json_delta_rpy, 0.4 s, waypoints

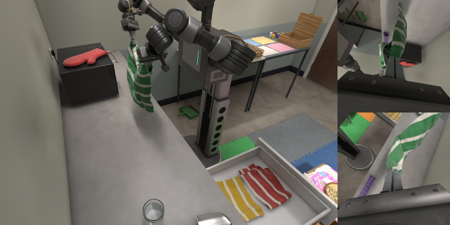R 459 -88 1340, 0 53 -85, 71 60 37, 2. L 501 228 1358, 0 -69 -72, 100 0 0, 2. Camera 772 1011 1739, -34 -70 -63, -90 43 0

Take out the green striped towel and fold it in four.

{"right": {"position": {"x": 0.0, "y": 0.0, "z": 0.1}, "grip": 0.41}, "left": {"position": {"x": -0.4, "y": -0.3, "z": 0.1}, "rotation": {"roll": 0.0, "pitch": 0.0, "yaw": -0.1}, "grip": 0.00}}
